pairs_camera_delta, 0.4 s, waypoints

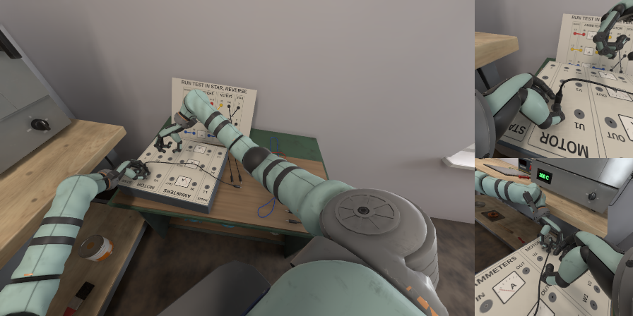R -244 -16 571, -6 94 35, -99 -2 -11, 12, tips 14 22 90, 14 57 92, 5 37 63. L -344 52 605, 64 26 73, 39 71 -59, 4, tips 14 -27 90, 15 -51 91, 5 -36 61. Base. Head -36 41. Camera 612, 9 -66 -75

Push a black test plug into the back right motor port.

R: position x=+1 y=+0 z=+1 rotation rx=+0.0 ry=+0.0 rz=+0.0 grip=+1 thumb thumb_x=+0 thumb_y=+0 thumb_z=+0 index index_x=-1 index_y=+0 index_z=+0 middle middle_x=+0 middle_y=+0 middle_z=-1 | L: position x=+5 y=-2 z=+2 rotation rx=-0.1 ry=-0.2 rz=+0.1 grip=+6 thumb thumb_x=+0 thumb_y=+3 thumb_z=+1 index index_x=+0 index_y=-5 index_z=+1 middle middle_x=+0 middle_y=+0 middle_z=+1 | base forward=+0 left=+0 turn_left=+0.0 | head pan=+0.1 tilt=+0.0
